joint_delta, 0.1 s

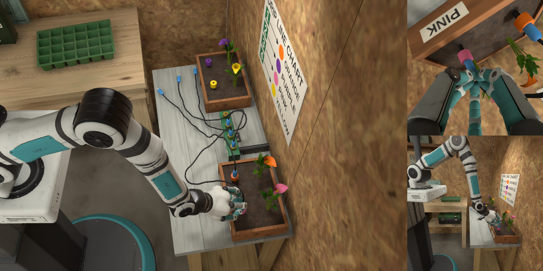R joints 6 53 115 -31 -37 9, 667 20 147, 70 24 -67, 63 21 74, 8, tips 0 -11 146, 10 -3 145, 8 10 146, -8 10 146, -9 -3 145. Torso joints 871. Base. Camera 573 -483 1342, -1 54 -84, 100 0 -2

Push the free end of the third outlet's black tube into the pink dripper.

R500501499500501500492t500501499i498500499m497497498r503497498l503500499 B500500500
